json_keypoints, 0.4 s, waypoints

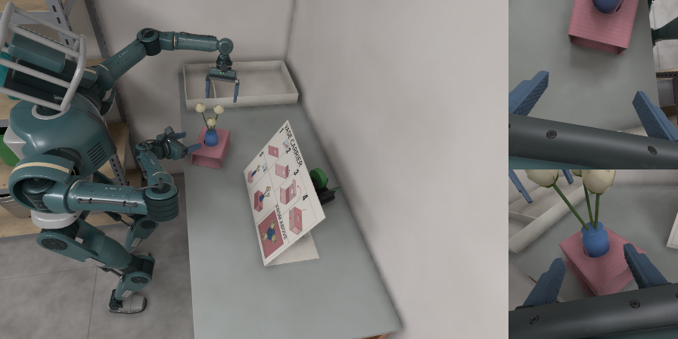R 401 111 146, 68 64 -34, 69 -73 0, 76. L 527 354 166, -11 -39 -91, -96 28 0, 110. Base. Camera 498 -807 1018, 11 65 -75, 99 -10 6
{"right": {"points": [319.3, 34.0, 187.0, 368.6, 146.3, 146.2, 434.4, 76.4, 146.2]}, "left": {"points": [539.6, 401.5, 275.8, 464.2, 372.2, 165.9, 589.2, 336.4, 166.6]}, "base": [0.0, 0.0, 0.000]}

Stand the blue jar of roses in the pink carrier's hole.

{"done": true}
